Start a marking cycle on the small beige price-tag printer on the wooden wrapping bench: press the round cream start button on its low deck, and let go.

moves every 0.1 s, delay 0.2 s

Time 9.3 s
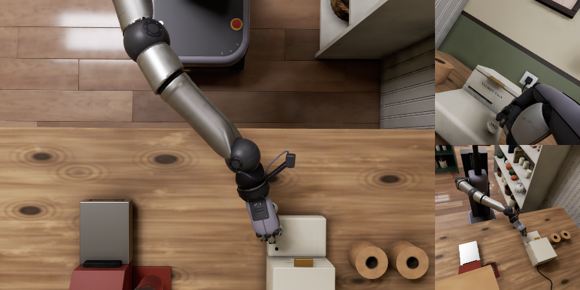C592 R538718199538579452504446416000t518537567i515540604m505537562r492534555e470701296

R500507501
R500507501
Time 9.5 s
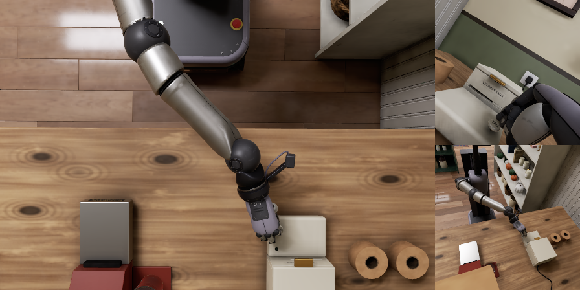C592 R538719199538579452504446416000t518537567i515540604m505537562r492534555e471702296

R499506501
R500506501
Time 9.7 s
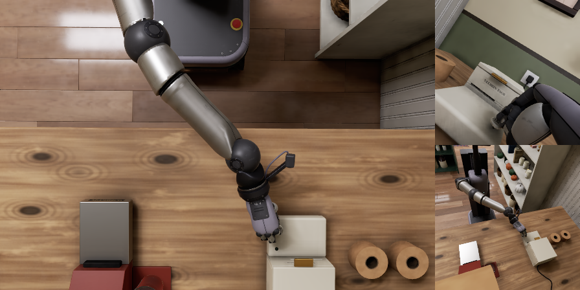C592 R538720199538579452504446416000t518537567i515540604m505537562r492534555e470702296

R500505501
R500505500i499500500
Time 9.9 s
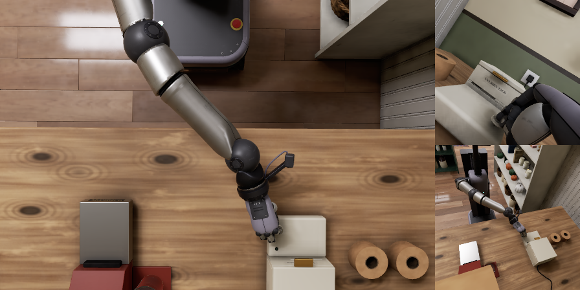C592 R538721199538579452504446416000t518537567i515540605m505537562r492534555e470702296

R500505500
R500506500
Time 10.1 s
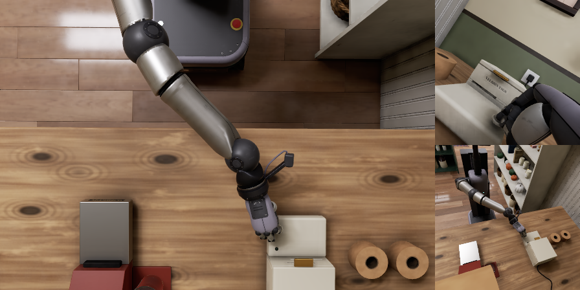C592 R538721199538579451504446416000t518537567i515541605m505537562r492534555e470702296

R500507500i500499500
R500500500
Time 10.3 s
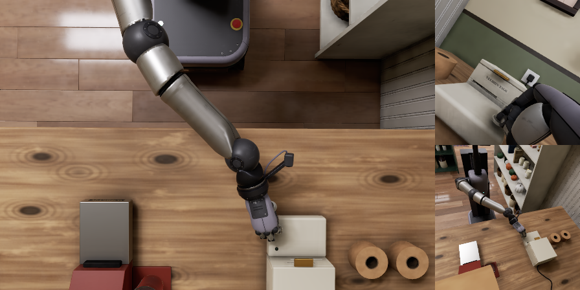C592 R538722199538579451504446416000t518537567i514541605m505537562r492534555e470702296

Ri500498499
Ri500497499
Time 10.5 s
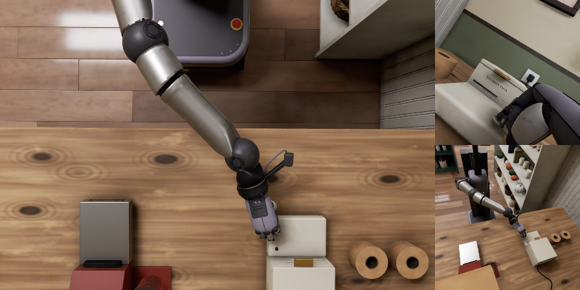C592 R538722199538578451504446416000t518537567i514542605m505537562r492534555e470702296

hold
Ri499500500
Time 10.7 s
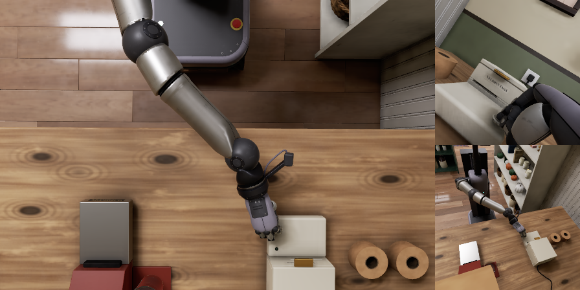C592 R538722199538579451504446416000t518537567i514540605m505537562r492534555e470702296

Ri500499500
R500500500
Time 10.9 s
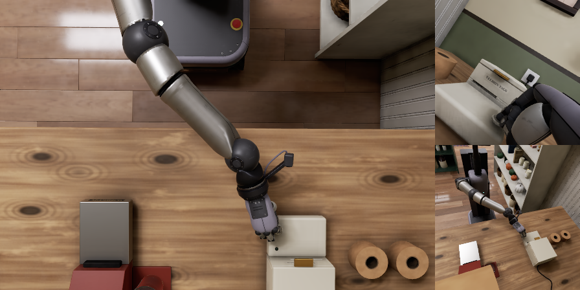C592 R538722199538579451504446416000t518537567i514540605m505537562r492534555e470702296

R500494499
R500486500
R499472502
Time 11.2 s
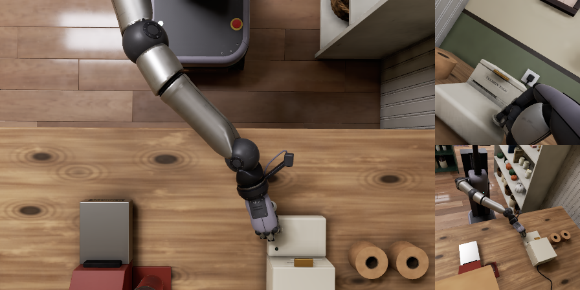C592 R538721199538579452504446416000t518537567i514541605m505537562r492534555e470702296

R496457506
R491446512
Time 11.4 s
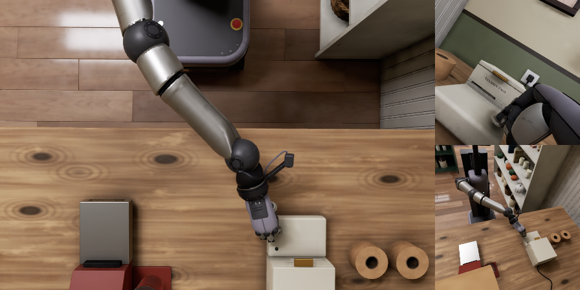C592 R538720199538579452504446416000t518537567i515540604m505537562r492534555e470701296

R487443518i500501500
R484447522
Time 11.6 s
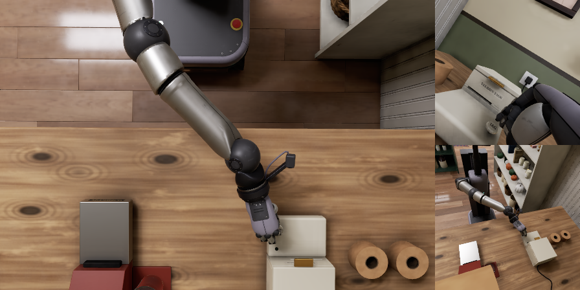C592 R537713199538579452504446416000t518537567i515539604m505537562r492534555e470698297

R483455523
R485467520
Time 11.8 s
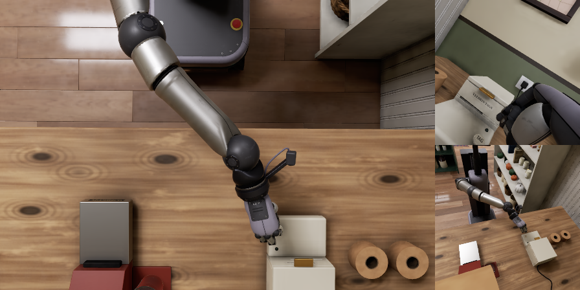C592 R535704202538579452504446416000t518537567i515539604m505537562r492534555e466692299

R489478515
R494487509
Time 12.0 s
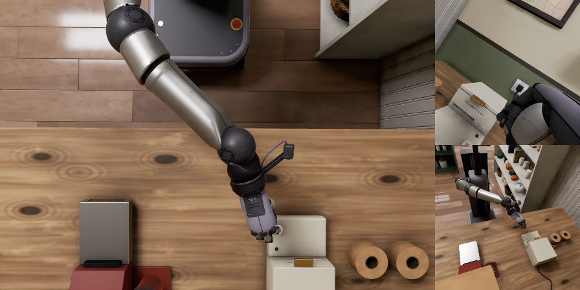C592 R532697206538579452504446416000t518537567i515540604m505537562r492534555e461687300

hold
hold
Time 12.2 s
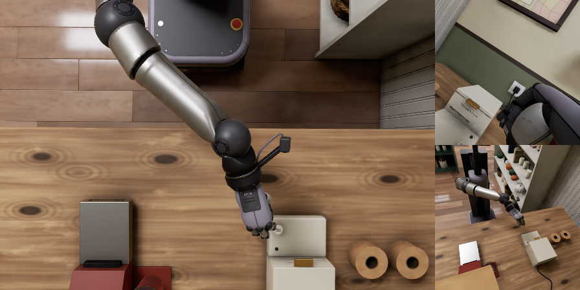C592 R530693208538579452504446416000t518537567i515540604m505537562r492534555e459685301

hold
hold
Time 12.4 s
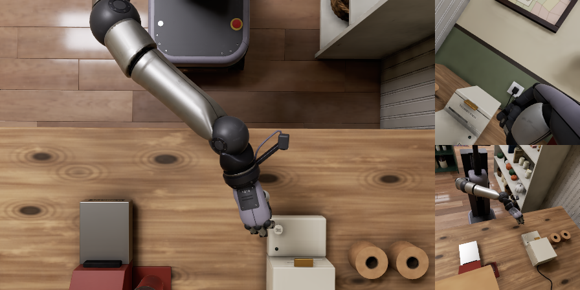C592 R530692209538579452504446416000t518537567i515540604m505537562r492534555e459685301

hold
hold
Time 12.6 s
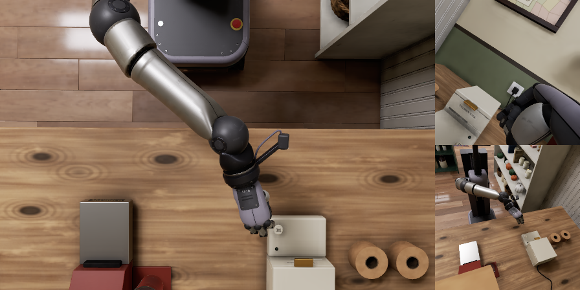C592 R530692209538579452504446416000t518537567i515540604m505537562r492534555e459685301

hold
hold
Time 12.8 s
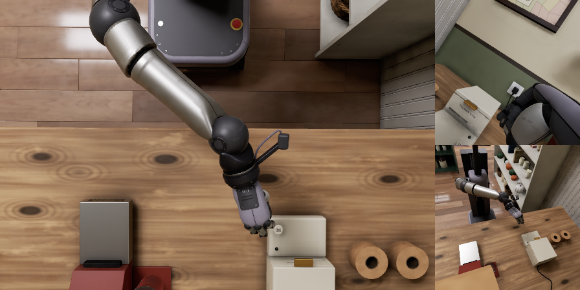C592 R530692209538579452504446416000t518537567i515540604m505537562r492534555e459685301

hold
hold
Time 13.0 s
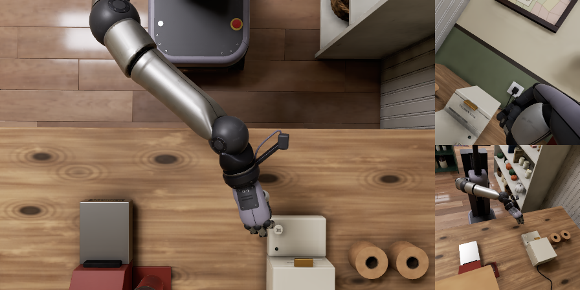C592 R530692209538579452504446416000t518537567i515540604m505537562r492534555e459685301

hold
hold
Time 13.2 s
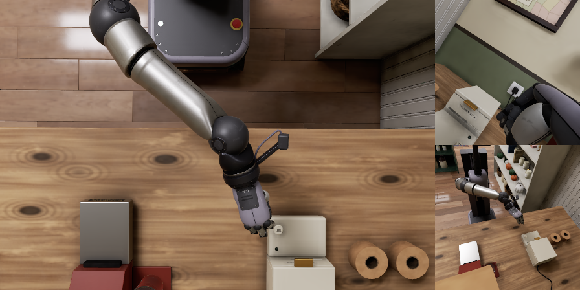C592 R530692209538579452504446416000t518537567i515540604m505537562r492534555e459685301

done
